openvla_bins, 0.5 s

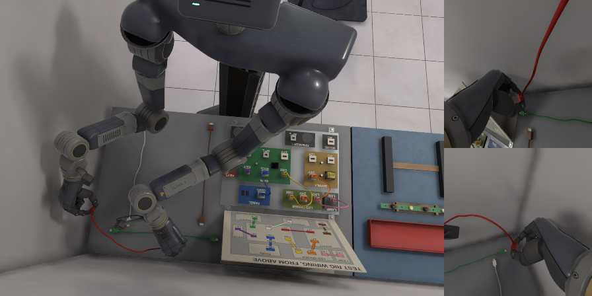R -413 189 963, 30 53 79, -70 69 -20, 8, tips 15 30 124, 15 61 125, 7 45 62, -10 43 55, -22 42 51. L -151 317 1013, 22 36 91, -38 -83 42, 7, tips 15 -31 124, 15 -62 125, 7 -44 65, -10 -41 59, -21 -40 53. Base. Camera 1206, 1 -24 -97

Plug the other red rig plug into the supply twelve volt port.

126 118 123 122 141 139 0 128 128 128 128 128 128 128 128 128 128 128 128 128 128 128 104 114 105 101 67 105 0 128 128 128 128 128 128 128 128 128 128 128 128 128 128 128 128 128 128
